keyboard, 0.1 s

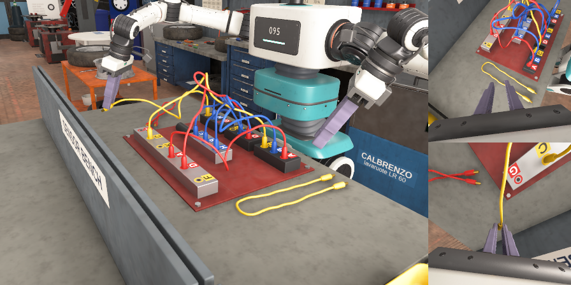R -346 351 1099, -33 94 7, -20 0 -98, 13. L 230 291 682, -45 88 18, 37 0 93, 30. Base. Camera 1342, 0 41 91, 100 -1 0

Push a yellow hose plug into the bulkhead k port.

R> d16 r7 s16 k1 e2 l5 x13
